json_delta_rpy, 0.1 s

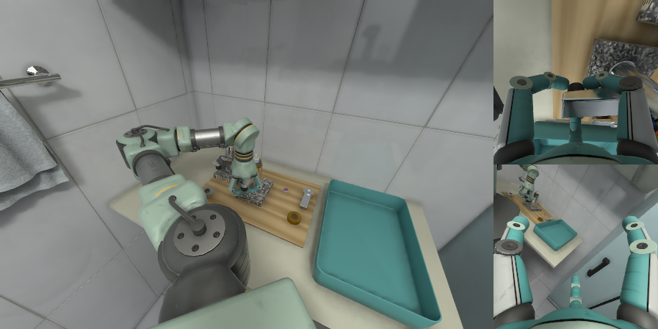R 301 -285 405, 34 94 -7, 94 -33 7, 142, tips 0 -82 147, 71 41 147, -71 41 147. L 188 569 100, 0 -1 -100, 12 99 -1, 24, tips 0 20 132, 17 -10 132, -17 -10 132. Base. Head 72 35. Camera 42 92 578, 25 77 -58, 95 -31 1

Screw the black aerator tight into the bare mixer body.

{"left": {"position": {"x": 0.3, "y": -0.2, "z": -0.7}, "rotation": {"roll": 0.0, "pitch": 0.0, "yaw": 10.8}, "grip": 0.05, "thumb": {"thumb_x": 0.0, "thumb_y": 0.6, "thumb_z": 1.0}, "index": {"index_x": 1.5, "index_y": -0.4, "index_z": 1.9}, "middle": {"middle_x": -1.5, "middle_y": -0.6, "middle_z": 1.4}}}
